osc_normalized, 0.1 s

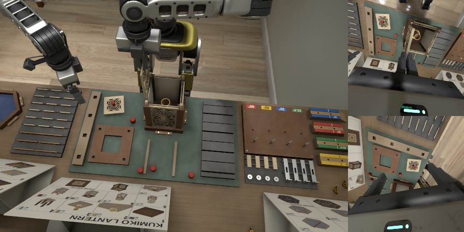R 407 -263 1083, 0 0 -100, -87 -50 0, 110. L 374 -36 1184, 0 0 -100, 0 100 0, 4. Base. Camera 822 78 1746, -45 -1 -89, -8 100 3

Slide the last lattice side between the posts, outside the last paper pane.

[0.000, 0.000, 0.000, 0.000, 0.000, 0.000, -1.00, 0.001, 0.000, -0.011, 0.000, 0.000, 0.000, 1.00, 0.000, 0.000, 0.000]
